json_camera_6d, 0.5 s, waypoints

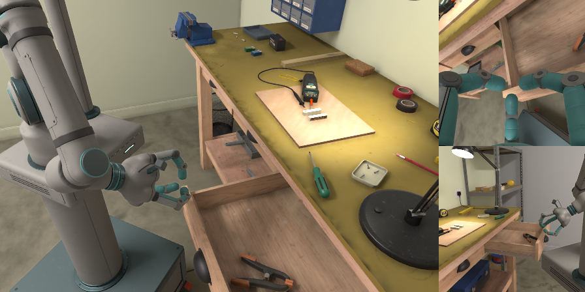R -92 100 840, 71 17 68, -23 97 -1, 24, tips 0 -22 161, 20 11 161, -19 10 160. Camera 765, 0 -79 -61
{"arm": {"position": [-0.092, 0.100, 0.840], "rotation": [0.666, 0.148, -0.731, -0.227, 0.974, -0.010], "gripper": 0.024, "thumb": [0.000, -0.022, 0.161], "index": [0.020, 0.011, 0.161], "middle": [-0.019, 0.010, 0.160]}}

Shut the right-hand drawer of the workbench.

{"arm": {"position": [-0.120, 0.186, 0.862], "rotation": [0.457, -0.196, -0.867, 0.077, 0.980, -0.181], "gripper": 0.024, "thumb": [0.000, -0.022, 0.161], "index": [0.019, 0.011, 0.161], "middle": [-0.019, 0.010, 0.160]}}
